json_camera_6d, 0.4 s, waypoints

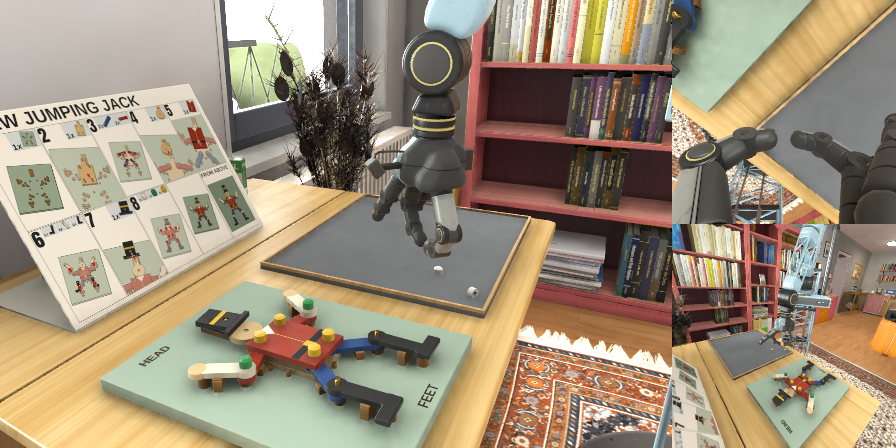R 139 36 827, 0 92 38, -30 -36 88, 15, tips 0 -20 158, 30 124 157, 0 18 160, -30 124 158. Base. Camera 421, -1 -94 -35
{"arm": {"position": [0.139, 0.036, 0.827], "rotation": [-0.955, 0.114, -0.274, -0.297, -0.363, 0.883], "gripper": 0.015, "thumb": [0.000, -0.020, 0.158], "index": [0.030, 0.124, 0.157], "middle": [0.000, 0.018, 0.160], "ring": [-0.030, 0.124, 0.158]}, "base": [0.000, 0.000, 0.000]}

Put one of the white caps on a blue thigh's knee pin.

{"arm": {"position": [0.176, 0.037, 0.915], "rotation": [-0.955, 0.118, -0.272, -0.296, -0.362, 0.884], "gripper": 0.016, "thumb": [0.000, -0.021, 0.158], "index": [0.030, 0.125, 0.157], "middle": [0.000, 0.019, 0.160], "ring": [-0.030, 0.124, 0.157]}, "base": [0.000, 0.000, 0.000]}
